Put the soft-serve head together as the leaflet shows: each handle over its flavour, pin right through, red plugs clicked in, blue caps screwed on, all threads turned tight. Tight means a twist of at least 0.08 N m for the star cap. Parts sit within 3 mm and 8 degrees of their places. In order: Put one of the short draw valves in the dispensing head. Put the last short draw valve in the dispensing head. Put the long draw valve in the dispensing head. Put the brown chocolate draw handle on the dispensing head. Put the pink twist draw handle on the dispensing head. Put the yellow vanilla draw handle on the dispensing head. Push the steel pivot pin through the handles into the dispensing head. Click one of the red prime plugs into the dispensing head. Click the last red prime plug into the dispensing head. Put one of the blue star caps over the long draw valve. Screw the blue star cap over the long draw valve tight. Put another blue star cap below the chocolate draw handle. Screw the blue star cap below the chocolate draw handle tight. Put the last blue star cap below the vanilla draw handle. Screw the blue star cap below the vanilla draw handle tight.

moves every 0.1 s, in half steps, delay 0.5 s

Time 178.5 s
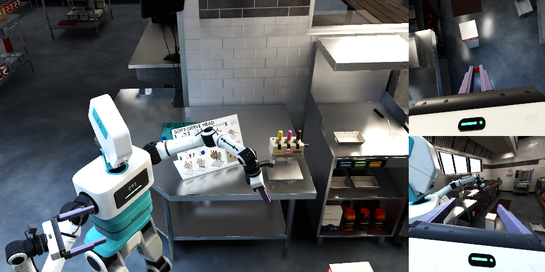C534 R399739467587507550547522415128e336809444 L561790541538593499498500400017e500745605

B566504570
B564505567
B560504563
B556503559
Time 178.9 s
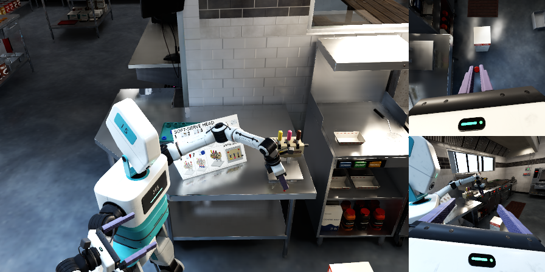C534 R446739459574507567564523427128e382809425 L588790566537593507519500402017e513745614

B550502553
L499498498 B544502546
B536502538
B527501529
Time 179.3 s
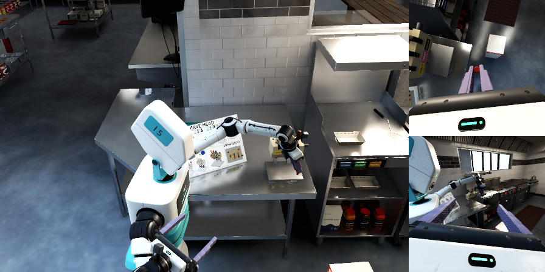C534 R493739461558507581578523442128e437809414 L609790596535593515539500408017e525745627

R496498499 L497498499 B518500519
B508500509
L499498496
hold
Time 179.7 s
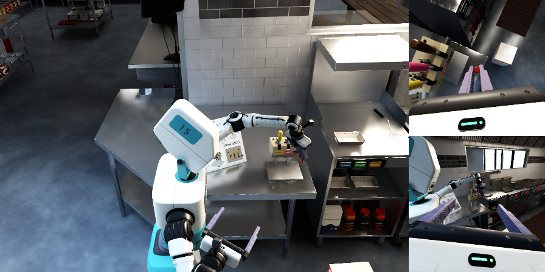C534 R523739468546507589586523454128e481809414 L619790618532593519552500415017e532745639

R497500499
hold
hold
R500500500
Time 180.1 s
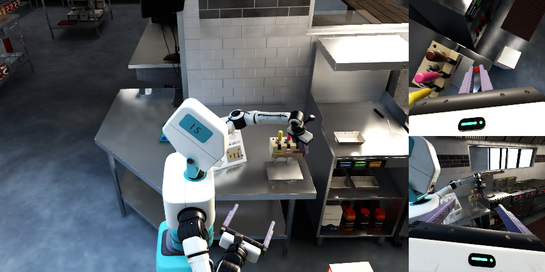C534 R536739473540507591589523460128e498808416 L623790628531593521558500418017e535745644

hold
hold
L493482504
L482460508500502500500
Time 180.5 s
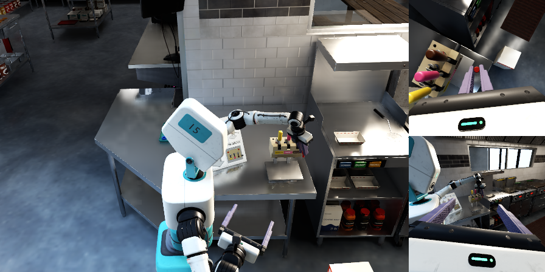C534 R535739473540507591589523459128e498809416 L622790628531593522558500418017e535745643

L471436514500506500500
L464418518500506500500
L461408523501506502500
L460406526501506502500e474460504
L460408532500506500500e472460505
